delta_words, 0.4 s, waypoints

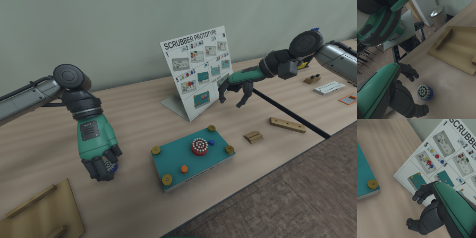R 195 274 353, 0 100 0, -83 0 55, 42, tips 15 18 125, 24 75 126, 6 75 125, -10 40 66, -22 39 59. L -203 326 145, 0 100 -1, -41 1 91, 65, tips 15 -7 125, 23 -87 125, 6 -87 126, -10 -40 66, -21 -39 60. Base. Head 0 26. Camera 369, 0 72 69, 100 0 0

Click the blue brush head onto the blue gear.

R down 1t499500500i500500500m500500500r500500500l500500500 L left 2 down 20 close 13t500494500i500508500m500508500l500500500 B500500500
